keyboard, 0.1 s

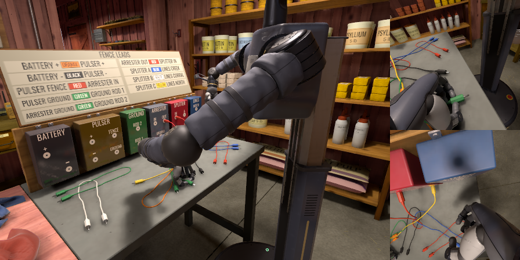R 69 277 1245, -8 49 -87, -11 86 50, 17, tips 18 24 106, 17 69 107, 7 44 74, -10 40 66, -22 39 60. L -33 473 752, 34 91 -25, -60 1 -80, 2, tips 18 -34 106, 18 -58 108, 7 -43 65, -10 -41 57, -21 -40 52. Base. Camera 471, -1 31 95, 100 2 0

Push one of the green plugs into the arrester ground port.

R> x1 L> a1 r8 e2 x2 middle 0 0 -1
